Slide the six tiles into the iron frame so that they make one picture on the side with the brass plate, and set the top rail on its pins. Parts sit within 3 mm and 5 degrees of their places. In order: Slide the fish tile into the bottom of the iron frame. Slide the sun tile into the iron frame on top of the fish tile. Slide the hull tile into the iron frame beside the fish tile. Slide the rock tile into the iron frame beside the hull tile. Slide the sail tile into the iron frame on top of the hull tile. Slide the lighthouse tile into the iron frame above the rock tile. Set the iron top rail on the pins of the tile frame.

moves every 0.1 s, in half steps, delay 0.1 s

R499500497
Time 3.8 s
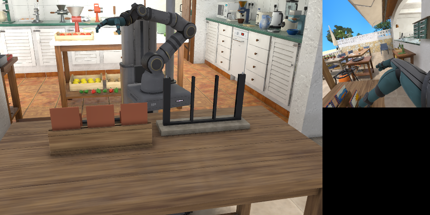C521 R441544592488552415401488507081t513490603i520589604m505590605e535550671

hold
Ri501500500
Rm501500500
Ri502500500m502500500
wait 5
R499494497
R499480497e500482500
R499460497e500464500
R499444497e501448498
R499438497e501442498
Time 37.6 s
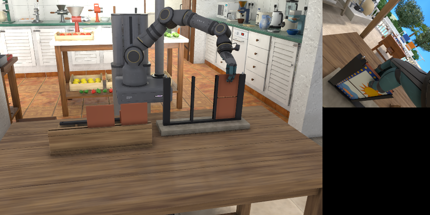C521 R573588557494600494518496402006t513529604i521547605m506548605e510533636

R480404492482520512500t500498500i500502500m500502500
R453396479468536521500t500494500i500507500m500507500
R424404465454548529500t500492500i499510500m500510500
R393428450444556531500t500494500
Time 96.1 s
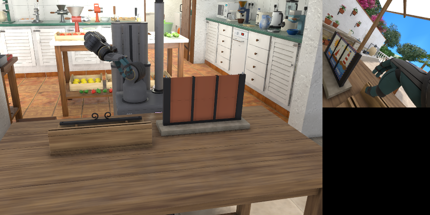C521 R460588554549586486556457429037t513514605i520564606m505564606e411568654

R397626510514500503500
R406614509517508505500
R419600508523512507500
R438576505522514509500
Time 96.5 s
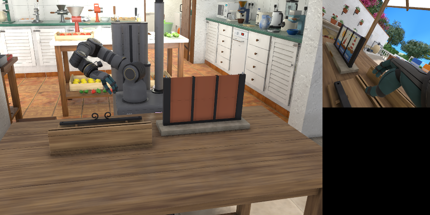C521 R444607556548588493556464425037t513514605i520564606m505564606e407574655

R457552504520512508500
R476528501
hold
R496504498
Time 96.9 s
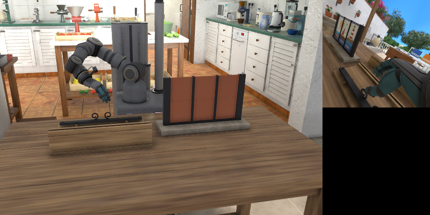C521 R439614557545589498553472420037t513514605i520564606m505564606e408572654

hold
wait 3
R505500498
hold
hold
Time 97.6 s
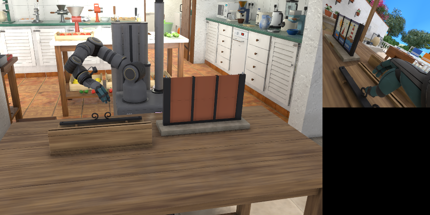C521 R439614557544590499553473420037t513514605i520564606m505564606e408572654

hold
hold
R498504499500506504500
R498508499501510509500
R496516498503520519500
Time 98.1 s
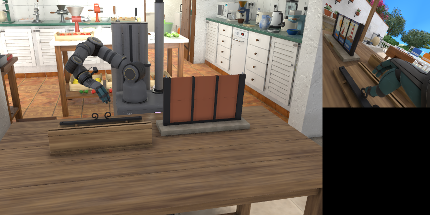C521 R439614557543590498551474418037t513514605i520564606m505564606e409571655

R494524498504528528500
R493532495505536535500
R491540494508540540500
R490546492509540541500
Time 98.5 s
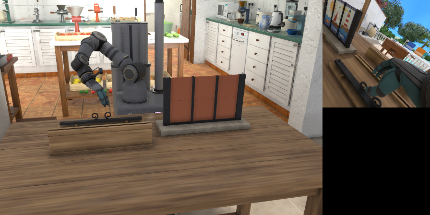C521 R437619556527596494540483410037t513514605i520564606m505564606e416562657

R491550490511540541500
R491548490511534537500
R491548490511528531500
R492550493507520520500
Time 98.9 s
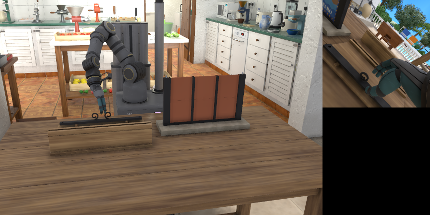C521 R435627555506600497524496403037t513514605i520564606m505564606e429549652

R494552493505512513500
R495548496
R499540497
R498526499
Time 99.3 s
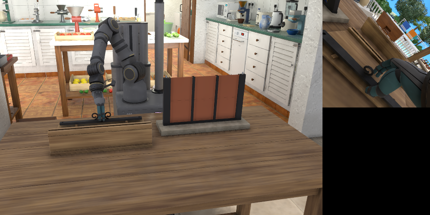C521 R434634554500600500519499402037t513514605i520564606m505564606e432547646

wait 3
R501500498
hold
Rt500506500i500494500m500494500
hold
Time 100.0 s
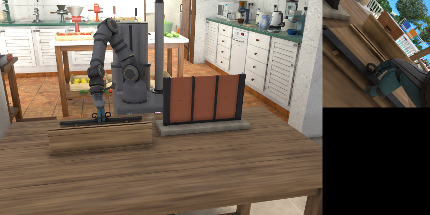C521 R434636554500600500519499402037t513514605i520564606m505564606e431547645

Rt500506500i500494500m500494500
Rt500505500i500493500m500494500
Rt500505500i500493500m500494500
Rt500505500i500493500m500499500
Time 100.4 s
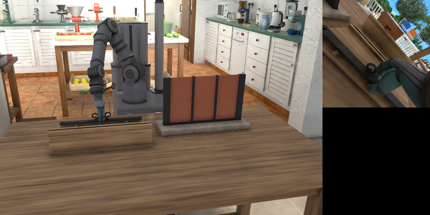C521 R434636554500600500519499402023t513521605i520557606m505557606e431547645

Rt500505499i500499499
Rt500502499i500497499m500498499
Rt501508498i499493498m500494498
Rt501514496i498489497m500491497
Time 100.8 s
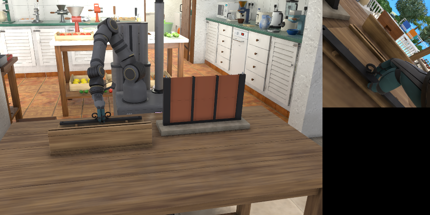C521 R434636554500600500519499402017t513524604i521553606m505554605e431547645

Rt502519493i498488496m500490496
hold
R501492498t502519493
R502480496
R502458496
R502432496
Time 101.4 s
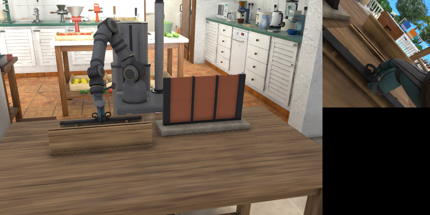C521 R434635554500600500519500402015t513525604i521552605m506553605e432546646

R507402499
R518368499
R535348499e535492551
R555338498
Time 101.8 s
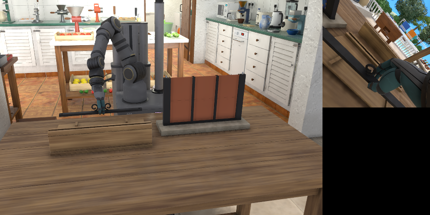C521 R436620554500600499519499402015t513525604i521552605m506553605e437545653

R579344498
R600356498
R622372498
R637388498
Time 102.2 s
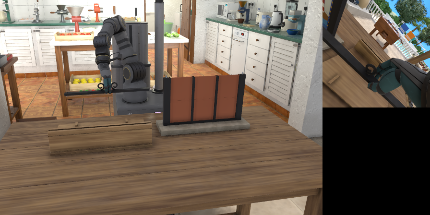C521 R445599554500600499519500402015t513525604i521552605m506553605e441544657

R650406498
R659420498
R665436498
R669446498
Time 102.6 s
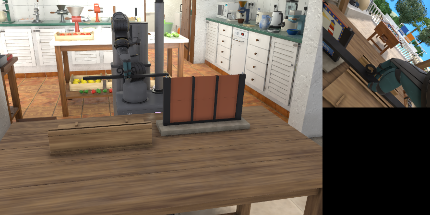C521 R467583553500600500519500402015t513525604i521552605m506553605e447542656

R672456497
R672464497
R674472497
R674478497
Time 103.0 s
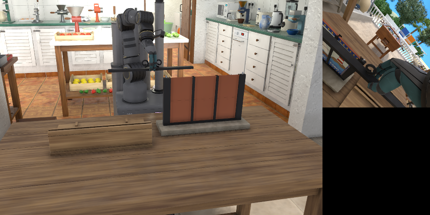C521 R498575553500600500519500402015t513525604i521552605m506553605e457538647

R674482497
R674486497
R667490499
R653494500
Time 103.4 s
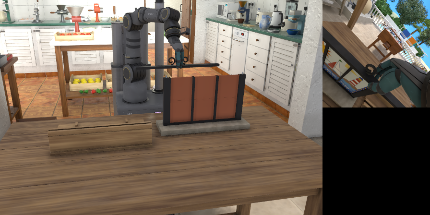C521 R522573552500600500519500402015t513525604i521552605m506553605e466538639

R626496499
R591496498
R556496499
Rt503519493
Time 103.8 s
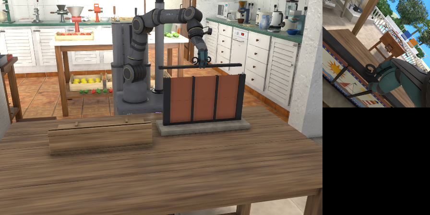C521 R544573552500600500519500402015t513525604i521552605m506553605e478540629

R509494499
hold
hold
hold
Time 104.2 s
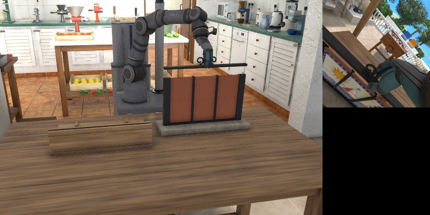C521 R547573552500600500519500402015t513525604i521552606m506553605e480541627

hold
hold
R496496500
R494496500
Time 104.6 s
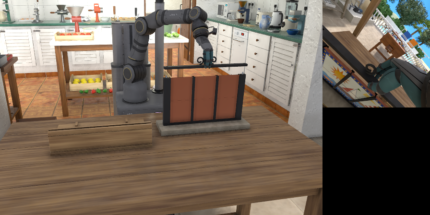C521 R547573552500600500519500402015t513525604i521552606m506553605e480541627

hold
hold
hold
hold
R497514501
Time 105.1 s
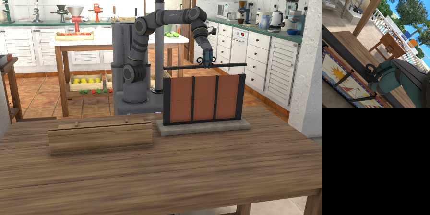C521 R547573552500600500519500402015t513525604i521552606m506553605e480541627

R496530498
R496538498
R496534498
R498528499
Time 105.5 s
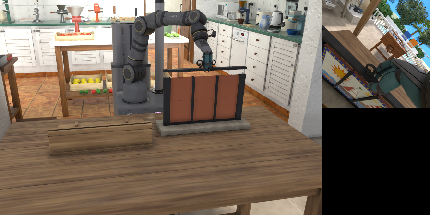C521 R547577552500600500519500402015t513525604i521552606m506553605e480541628

R497524501
R497516501
hold
R498500499
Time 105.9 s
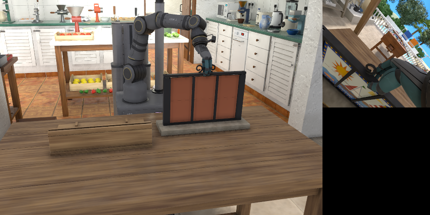C521 R547582552500600500519500402015t513525604i521552606m506553605e479541628

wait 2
Rt502514496i498492498m499493498
R498492499t501505499i499497499m500498499
R498480499t500499500i500501500m500501500
R498464499t500499500
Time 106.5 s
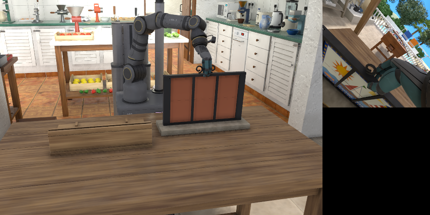C521 R547582552500600500519500402016t513524605i520553606m506553605e479541628

R498436499t500499500i500502500m500502500
R497418503498500499500t500497500i500504500m500503500
R493414517488500497500t500492500i500509500m500509500
R489422537478500495500t500487500i500514500m500513500
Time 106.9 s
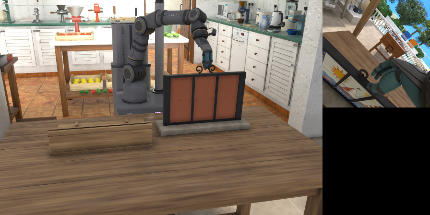C521 R547572552500600499519499402021t513522604i520556606m506556605e480541627

R486440561462500493500t500488500i500512500m500512500
R481456583448500490500
R478472597438500488500
R477480603434500486500e395496578
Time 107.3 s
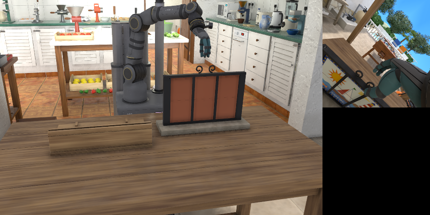C521 R544562563505596474518474405047t513509605i520569606m506569605e468538639

R480488598438498488500
R482490588446498489500
R486494566458498492500
R490496546470500494500
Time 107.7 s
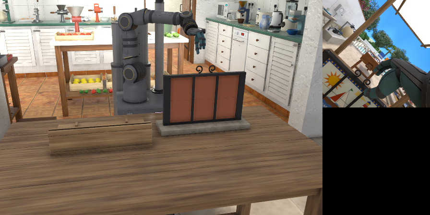C521 R542560575511585448516447417048t513509605i520569606m506569605e457538647

R493498523
R496498509
R497498501498500499500
hold
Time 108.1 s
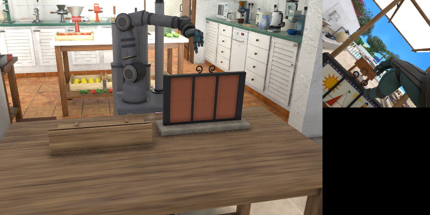C521 R541559580512579439515438423048t513509605i520569606m506569605e453539650

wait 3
R499500497
R500500496
hold
R500500496
hold
hold
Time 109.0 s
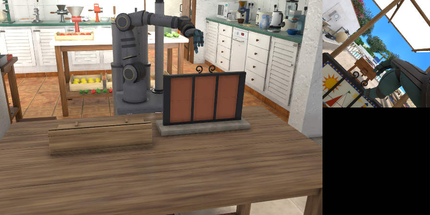C521 R541560579512579440515438423048t513509605i520569606m506569605e454539650

hold
hold
hold
hold
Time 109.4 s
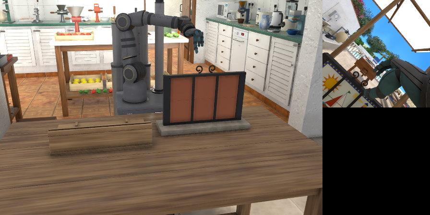C521 R541560579512579440515438423048t513509605i520569606m506569605e454539650

hold
hold
hold
hold
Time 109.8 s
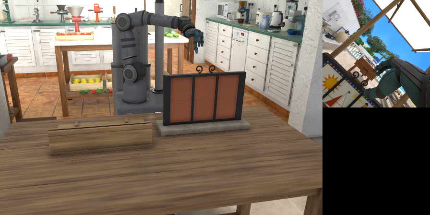C521 R541560579512579440515438423048t513509605i520569606m506569605e454539650

done
